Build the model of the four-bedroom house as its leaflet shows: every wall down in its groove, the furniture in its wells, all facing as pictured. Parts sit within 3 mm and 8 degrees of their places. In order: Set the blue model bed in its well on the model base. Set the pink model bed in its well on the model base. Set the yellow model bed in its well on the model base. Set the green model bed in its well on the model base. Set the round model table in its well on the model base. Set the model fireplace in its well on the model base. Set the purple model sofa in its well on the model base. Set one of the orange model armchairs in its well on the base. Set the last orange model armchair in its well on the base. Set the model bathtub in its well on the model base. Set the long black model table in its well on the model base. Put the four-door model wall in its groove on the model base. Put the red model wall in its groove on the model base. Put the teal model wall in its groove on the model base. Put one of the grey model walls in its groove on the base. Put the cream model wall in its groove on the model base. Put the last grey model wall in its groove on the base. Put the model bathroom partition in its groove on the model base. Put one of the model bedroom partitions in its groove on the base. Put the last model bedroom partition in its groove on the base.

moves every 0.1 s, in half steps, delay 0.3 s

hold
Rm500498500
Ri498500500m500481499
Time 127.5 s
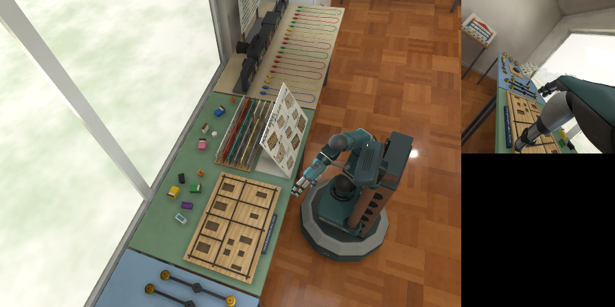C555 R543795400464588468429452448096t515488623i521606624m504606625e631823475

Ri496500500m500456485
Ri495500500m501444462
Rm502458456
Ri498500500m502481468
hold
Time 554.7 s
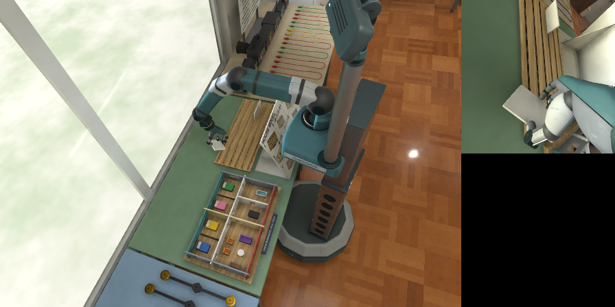C555 R442839504479592467593530522035t515513612i515581613m506545563e484715491

R534504559511548474500
R528504547511540478500
R521504533509528484500
R513502522506518490500
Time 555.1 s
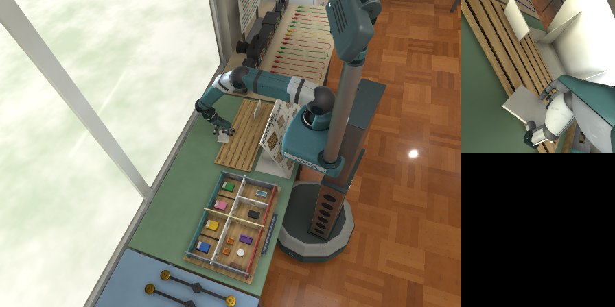C555 R452840519488598482598509484035t515513612i515581613m506545563e486722501

R506500512504510494500
hold
hold
hold
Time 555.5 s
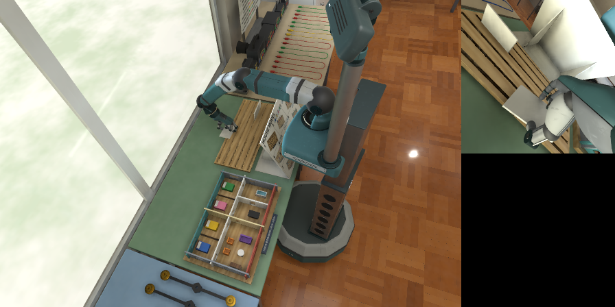C555 R456841526496599489594500466035t515513612i515581613m506545563e488729506

hold
Rt502507498
hold
hold
R498512500
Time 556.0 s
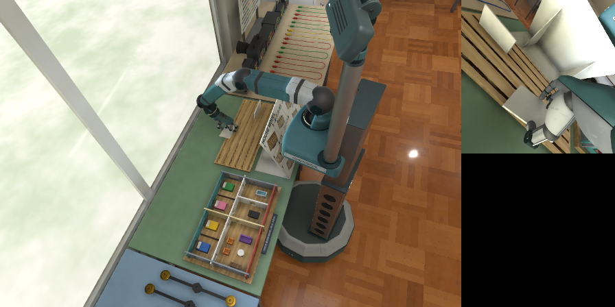C555 R456841526496599490594500465035t515513612i515581613m506545563e488729506

R498524500t499506499i501493498
R500528500
R498526500
R498526500
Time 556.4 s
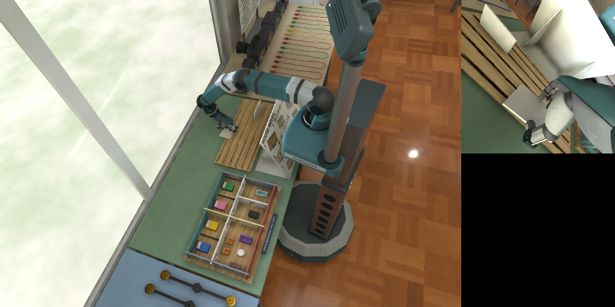C555 R456841526496599490594500465035t516513611i515581613m506545563e488730506

R498524500
R500520502500498502500
R500514502
R502508500500500500500
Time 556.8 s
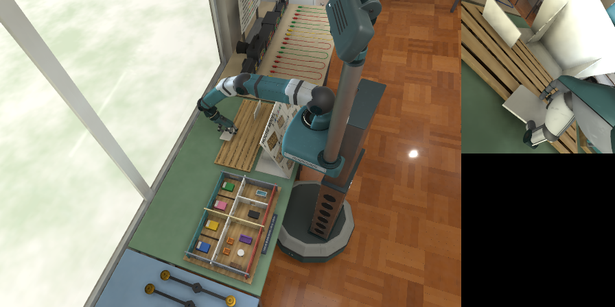C555 R455847526496599490594500465036t516513611i516581613m506545563e488737506

R500502500
Rt500506500i500495500
hold
Rt500504500i500496500
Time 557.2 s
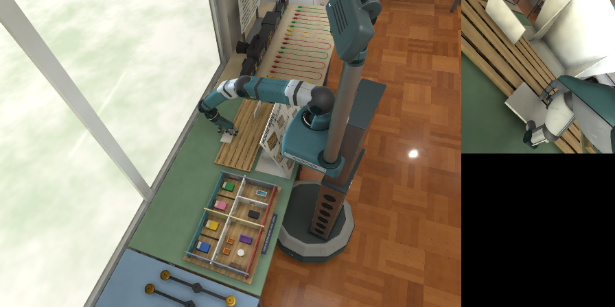C555 R455850526496599489594500466036t515513611i515581612m506545563e489740506

Rt500501500i500499500
Rt500499501i500501501
Rt500496505i500503505
Rt500494508i500504508
Rt500491512i501504512m500499505
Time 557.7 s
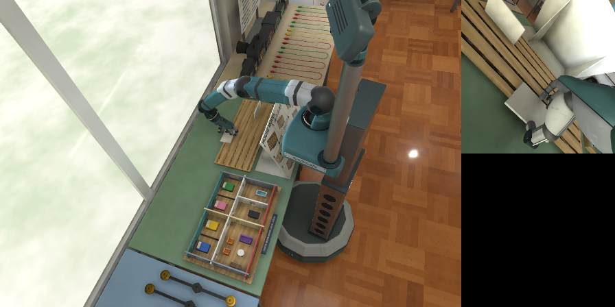C555 R455850526496599489594500466036t515513612i515581612m506545563e489741506

Rt502494509m500500506
Rt501499504i501503506m500500506
Rt500501500i501506502m500500506
Rm500499505
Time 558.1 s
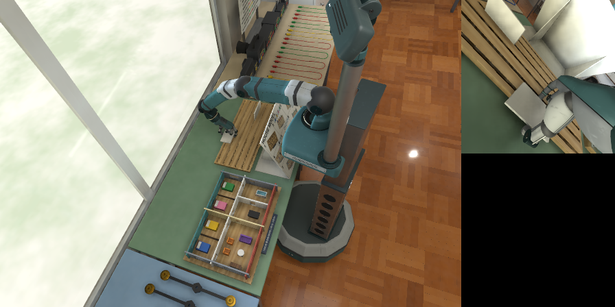C555 R455850527496599489594500465046t515504622i515586623m506544565e489741506

Rt499499500i500507500m500499504
Ri500507500
R504506500i500508499
R504506500i500508499
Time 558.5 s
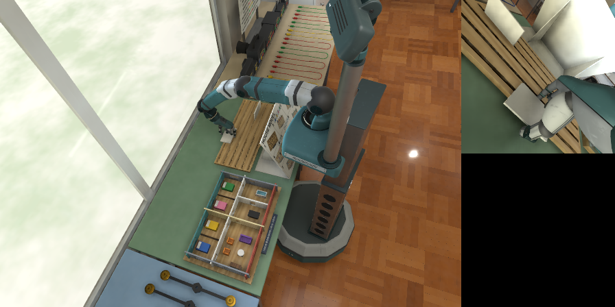C555 R455849526497599489594499466046t515505624i516586627m506544573e489740506

R504504502i499509499
R504504502i499510498
hold
Ri499510497
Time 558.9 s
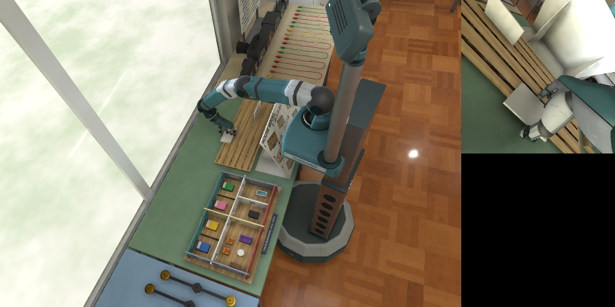C555 R455849526497599489594499466047t515504624i516587627m506543574e489740506

Ri499511498
Ri499511498
Ri499511498
hold
Ri499511498
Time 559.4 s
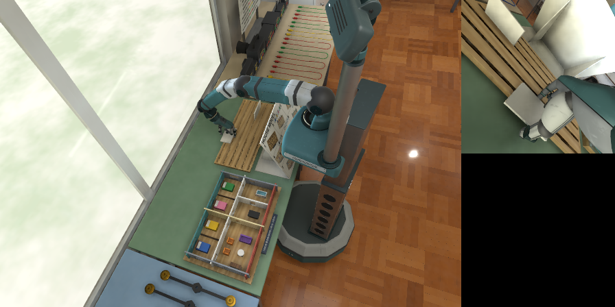C555 R455849527496599490594500466048t515503624i515588625m506543574e489740506

Ri499511498
Ri499512498
hold
R506500500
R506488500
R506476500i499512498
R504466500i499506499
R500462500i500494501
R500468500i501491502
R500476500i501492502
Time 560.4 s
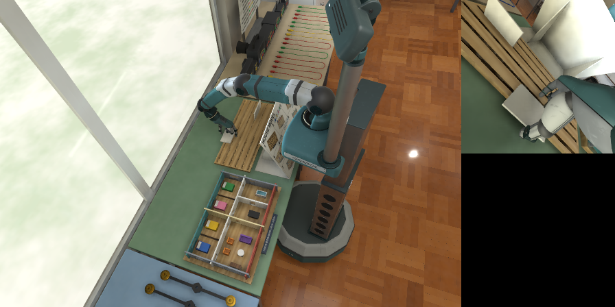C555 R455847526496599489594500466053t515503624i514599623m506543574e488737506

R500488500i501496501
R500496500i500498500
hold
hold
